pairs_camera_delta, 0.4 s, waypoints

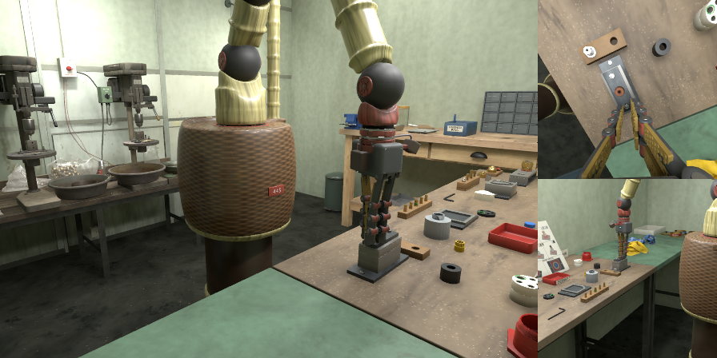R 202 104 703, 1 97 23, 38 21 -90, 14. Base. Camera 1174, -1 -97 -23

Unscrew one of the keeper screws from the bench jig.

position x=+1 y=-1 z=+6 rotation rx=+0.5 ry=+50.8 rz=+11.8 grip=-7 | base forward=+0 left=+0 turn_left=+0.0
